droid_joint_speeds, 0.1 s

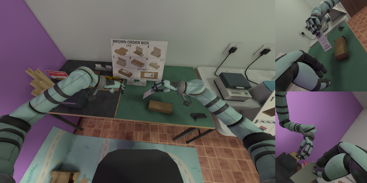R joints 31 48 -28 104 -63 50 96, 461 -90 931, 9 76 -64, 19 62 76, 0, tips 13 34 104, 17 43 105, 4 43 105. L joints 44 52 -34 115 96 -70 3, 460 99 901, 6 -16 -99, -34 93 -17, 12, tips 13 -27 105, 18 -52 105, 3 -52 105. Torso joints 220. Base. Head 0 45. Camera 155 -3 1339, 59 0 -81, 0 -100 0

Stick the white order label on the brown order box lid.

[0.01, -0.01, 0.00, -0.04, 0.01, 0.02, -0.02, 1.00, 0.000, 0.000, 0.000, 0.000, 0.000, 0.000, 0.000, 0.000, 0.000, 0.02, -0.02, -0.01, -0.03, 0.00, -0.01, -0.01, 0.85, 0.000, 0.000, 0.000, 0.000, 0.000, 0.000, 0.000, 0.000, 0.000, 0.000, 0.006, -0.060, -0.29, 0.00, 0.00]
